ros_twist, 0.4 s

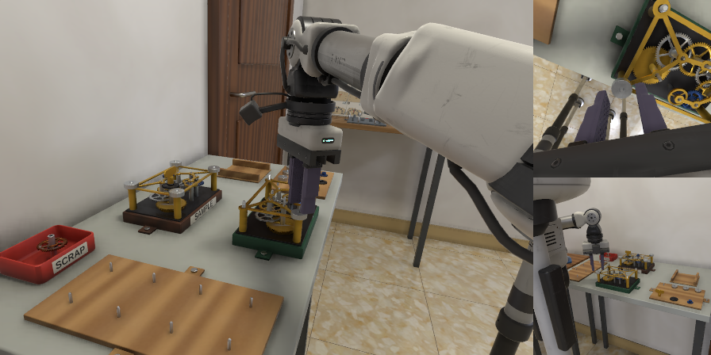R 545 40 95, -1 0 -100, 61 -79 -1, 32. Base. Camera 470 513 294, 25 -91 -33, -96 -29 6

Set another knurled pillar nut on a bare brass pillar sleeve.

twist: {linear: {x: 0.052, y: -0.160, z: 0.031}, angular: {x: 0.00, y: 0.00, z: 0.63}}
gripper: {position: 0.032}
cmd_vel: {linear: {x: 0.000, y: 0.000}, angular: {z: 0.000}}
